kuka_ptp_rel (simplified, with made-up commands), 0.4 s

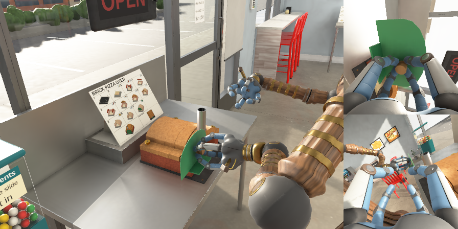R joints 89 30 -88 102 120 -85 86, 540 -169 289, 0 100 0, 26 0 -97, 62, tips 0 -40 179, 41 0 179, 0 41 179, -40 0 179. L joints 71 65 -145 133 -45 -81 -32, 575 217 202, 97 0 -25, 17 71 69, 22, tips 0 26 178, 18 -1 178, 0 -16 178, -22 -1 177. Torso joints 453. Base. Camera 204 1025 787, 47 -77 -43, -86 -50 -4

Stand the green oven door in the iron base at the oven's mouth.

R: PTP_REL {A1 0.09, A2 -0.02, A3 -0.05, A4 0.08, A5 -0.02, A6 -0.01, A7 0.02}
R: GRIP(62.1)
L: PTP_REL {A1 -8.61, A2 -10.02, A3 5.42, A4 -2.82, A5 1.10, A6 -6.13, A7 -7.49}
L: GRIP(7.5)
